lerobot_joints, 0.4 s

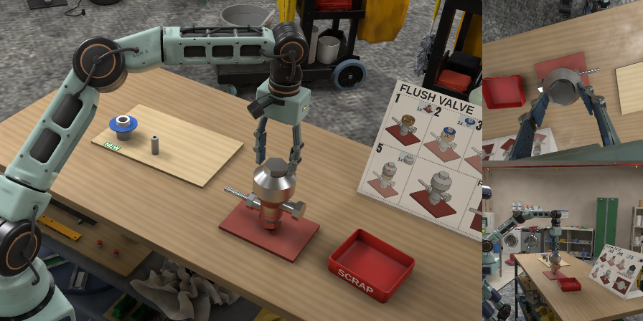R joints -19 46 -65 64 41 91 125, 593 -126 209, 0 0 -100, -33 94 0, 64. Torso joints 304. Base. Camera -177 -844 1038, 53 57 -62, 76 -65 5
{"j1.pos": -19.1, "j2.pos": 46.4, "j3.pos": -64.6, "j4.pos": 64.3, "j5.pos": 40.6, "j6.pos": 91.1, "j7.pos": 125.3, "grip.pos": 46, "t1.pos": 304.3, "forward.pos": 0.0, "left.pos": 0.0, "turn_left.pos": 0.0}

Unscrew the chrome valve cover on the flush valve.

{"j1.pos": -19.3, "j2.pos": 46.4, "j3.pos": -64.6, "j4.pos": 64.2, "j5.pos": 40.4, "j6.pos": 91.1, "j7.pos": 125.4, "grip.pos": 25, "t1.pos": 304.3, "forward.pos": -0.1, "left.pos": 0.0, "turn_left.pos": 0.0}
